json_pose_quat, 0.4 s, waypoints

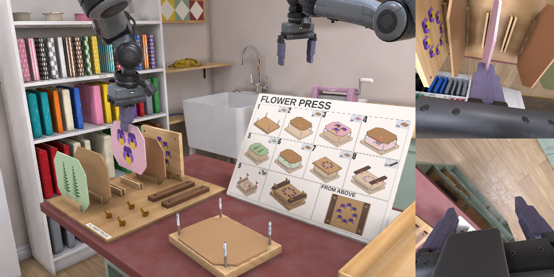R 662 -126 1200, 16 -3 -99, -2 -100 3, 94. L 565 452 1053, 20 11 -97, -47 88 0, 2. Base. Camera -509 491 1286, 94 -24 -26, -26 -96 -4
{"right": {"position": [0.662, -0.126, 1.200], "rotation": [0.015, 0.997, -0.009, 0.081], "gripper": 0.094}, "left": {"position": [0.565, 0.452, 1.053], "rotation": [0.111, -0.239, 0.964, 0.028], "gripper": 0.002}, "base": [0.000, 0.000, 0.000]}

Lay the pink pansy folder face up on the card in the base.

{"left": {"position": [0.489, 0.458, 1.063], "rotation": [0.202, -0.057, 0.978, -0.005], "gripper": 0.000}}
